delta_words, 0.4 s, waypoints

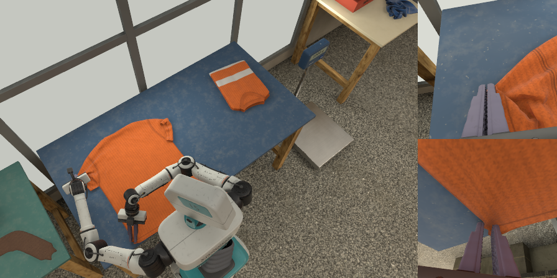R -334 1666 358, -5 82 -57, 100 0 -9, 14. L -684 1655 682, -40 75 53, 80 0 60, 2. Base. Camera 1684, 2 87 49, 100 -3 0

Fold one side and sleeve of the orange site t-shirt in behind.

R down 2 close 9 L right 0 close 2 B500500500
